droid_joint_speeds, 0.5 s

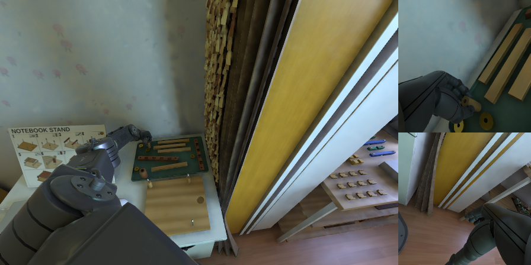R joints -25 38 -33 86 -10 -16 42, 222 -259 630, -9 -3 -100, 95 29 -10, 81, tips 13 -10 103, 18 89 104, 3 90 105, -11 90 102, -24 88 86. L joints 26 55 -37 29 100 -26 -32, 448 656 790, 0 0 -100, -92 -40 0, 9, tips 13 -27 104, 21 -50 105, 6 -48 105, -8 -34 51, -17 -33 46. Torso joints 819. Base. Head 35 45. Camera 118 49 1492, 58 41 -70, 58 -81 0

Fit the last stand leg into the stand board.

[0.00, 0.00, 0.00, 0.00, 0.00, 0.00, 0.00, 0.00, 0.000, 0.000, 0.000, 0.000, 0.000, 0.000, 0.000, 0.000, 0.000, 0.000, 0.000, 0.000, 0.000, 0.000, 0.000, -0.15, 0.32, -0.17, 0.53, -0.21, 0.05, 0.62, 1.00, 0.000, 0.000, 0.000, 0.000, 0.000, 0.000, 0.000, 0.000, 0.000, 0.000, -0.001, -0.006, -0.001, -0.002, -0.003, 0.000, 0.000, 0.000, 0.000, 0.00, 0.00]
